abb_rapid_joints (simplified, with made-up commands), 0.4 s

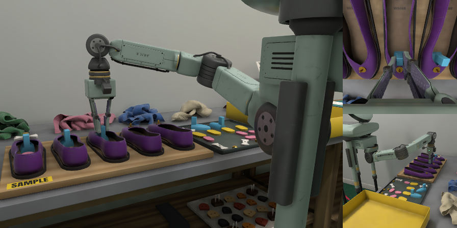R joints 16 104 -80 86 -76 100 -107, 706 267 913, 0 0 -100, 0 100 0, 15. Torso joints 572. Base. Camera -140 474 1131, 86 -46 -21, -47 -88 1
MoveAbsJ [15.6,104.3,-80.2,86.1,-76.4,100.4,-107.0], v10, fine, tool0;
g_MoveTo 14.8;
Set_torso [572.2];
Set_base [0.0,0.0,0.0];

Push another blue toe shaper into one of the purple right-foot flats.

g_MoveTo 25.0;
Set_base [0.0,0.1,0.0];
